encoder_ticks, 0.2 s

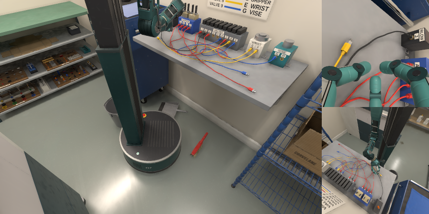R joints -61 -9 110 44 -96 17, 124 366 963, -6 78 -62, 84 38 40, 16, tips 0 -17 152, 14 8 152, -14 8 152. Torso joints 827. Base. Camera 162 -794 1391, -5 69 -72, 100 4 -3
1354,1941,3303,2543,952,2243,16,0,-17,152,14,8,152,-14,8,152,827,0,0,2048

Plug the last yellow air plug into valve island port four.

1348,1946,3268,2553,892,2131,16,0,-17,152,14,8,152,-14,8,152,827,0,0,2048
